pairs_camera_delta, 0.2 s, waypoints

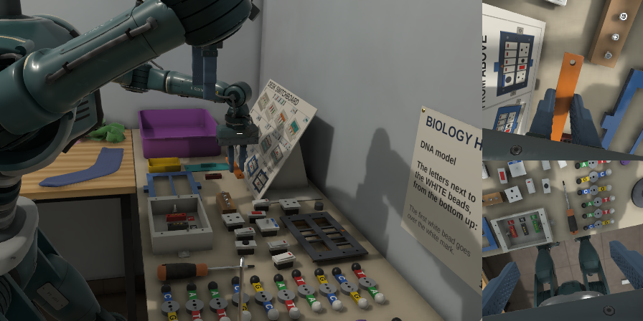R -69 -138 850, -4 94 35, 24 35 -90, 110. L -13 19 1310, -3 94 35, -97 6 -23, 19. Base. Camera 562, 4 -94 -35

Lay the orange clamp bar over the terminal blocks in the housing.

R: position x=+0 y=+0 z=+0 | L: position x=-21 y=-21 z=-49 rotation rx=+0.1 ry=-0.2 rz=+0.5 grip=-10
